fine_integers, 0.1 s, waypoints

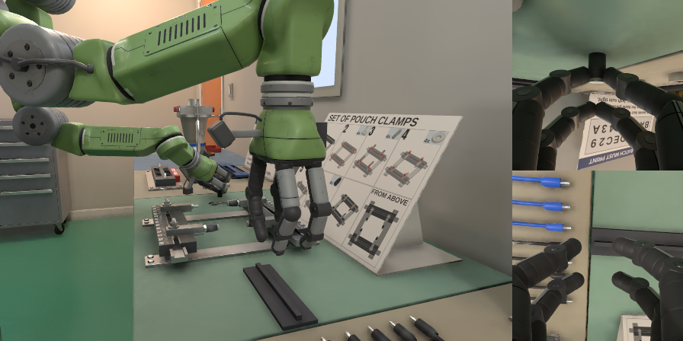R 427 -411 125, 0 0 -100, -9 100 0, 27, tips 19 -22 147, 18 21 147, -18 22 146, -18 -22 147. L 512 257 37, 66 47 -59, -59 81 0, 9, tips 19 11 147, 18 -14 147, -18 -7 146, -18 5 146. Base. Camera 263 -770 273, 33 93 -18, 94 -33 1
42705,-41113,12455,-1373,31371,26,2653,1854,-2154,14651,1842,2099,14699,-1842,2157,14644,-1842,-2171,14668,51178,25729,3730,-6841,21118,3484,876,1862,1123,14664,1842,-1352,14693,-1842,-727,14606,-1842,461,14593,0,0,0

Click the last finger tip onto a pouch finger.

42688,-41136,12453,-1426,31438,29,2660,1854,-2156,14647,1842,2147,14670,-1842,2144,14716,-1842,-2233,14598,50859,24492,8014,-6923,22349,3712,0,1862,384,14378,1842,-306,14298,-1842,75,14206,-1842,-439,14192,-3,11,3
